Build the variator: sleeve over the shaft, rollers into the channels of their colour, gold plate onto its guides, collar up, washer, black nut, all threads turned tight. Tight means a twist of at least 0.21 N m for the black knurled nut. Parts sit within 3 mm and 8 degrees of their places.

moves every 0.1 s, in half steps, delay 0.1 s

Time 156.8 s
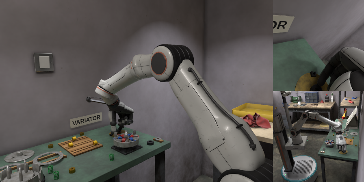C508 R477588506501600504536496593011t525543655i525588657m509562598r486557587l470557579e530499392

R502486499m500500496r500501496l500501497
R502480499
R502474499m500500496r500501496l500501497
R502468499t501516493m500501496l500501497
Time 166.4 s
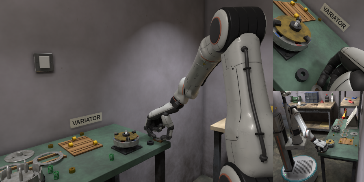C508 R527589478497600502415496552010t524543654i525586657m509562601r486557590l470556581e564481371

R474440485m500500496r500500496l500501497
R445428473m500501497r500501497l500501497
R421430460t500504499m500501497r499501497
R409438453i501496499m500501497r499501497l500501498
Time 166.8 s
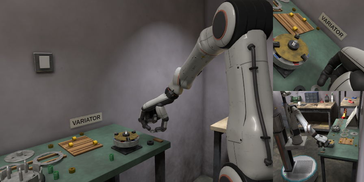C508 R516574472497600503415496552010t524543655i525586657m509562595r486558585l470558577e563479361

R404448452t501505498i501496498m500501496r500501497l500501497
R400460450t501506498i501495498m500501496r500501497
R409478453r500501497l500501498
R439508467i501494498r500502498l500501498
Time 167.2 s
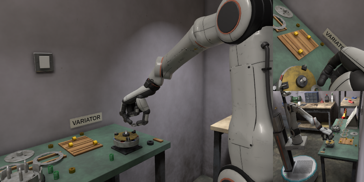C508 R495565462498600503415497552010t524543655i525586657m509564590r486559582l469559574e562478354

R468526483m500500499r500502498
R489520493i501494497
R498506497
hold
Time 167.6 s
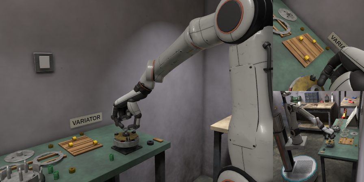C508 R490569459497600503415496552010t524543655i525586657m509564590r486560580l469559572e562478354

hold
R501500502
R499504503497500499500
R500508504496500500500
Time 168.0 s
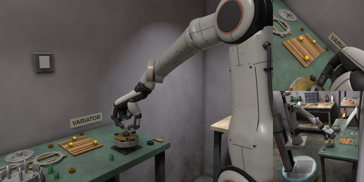C508 R490570460497600502415497552010t524543655i525586657m509564590r486560580l469559572e561478355

R499510503497500499500
R500510500
R502510499
R502512499
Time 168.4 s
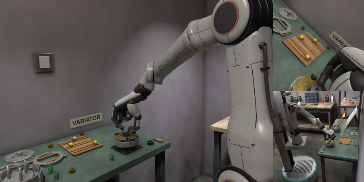C508 R490572460497600500415498552011t524543655i525586657m509564590r486560580l469559572e561478356

R500510500
R500510500
hold
hold
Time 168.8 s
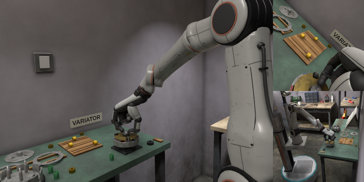C508 R490574460497600500415498552011t524543655i525586656m509564590r486560580l469559572e561478357

hold
Rt500503498i500498499
R502498499t499500500i500499500
R502496499t500499500i500501500
R502490499t500498500i500502500
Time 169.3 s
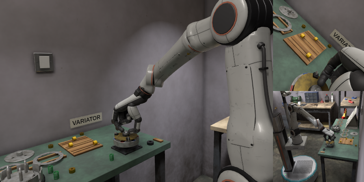C508 R490574460497600500415498552011t524542655i525586656m509564590r486560580l469559572e561478357

R504470500t501497500i500503500
R514456503t500493500i499509500m500499506r500498505l500499502
R545464514i499510500m500499508l501497507
R574486524500502500500t499496500m500500508r500496507l501498505
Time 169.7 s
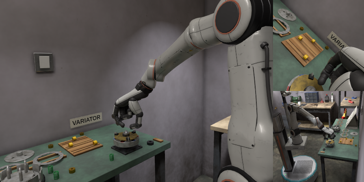C508 R495567462498600501415497552021t524537655i524594656m509562595r486559584l469558575e562478355

R589512529501502502500i499503500m500500508r500499508l501498508
R588536527m500499507l501499506
R574556524502502499500m500499506r499501505l501499506
R556564517r500500503l500500502
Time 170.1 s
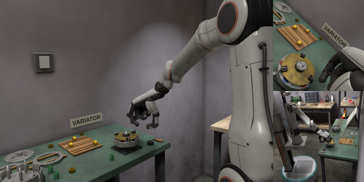C508 R511572467496600502415496553023t524535655i524597656m509562603r486557591l470556583e563478356

R532560510l500500501
R514548503r500500501
R504526500
hold
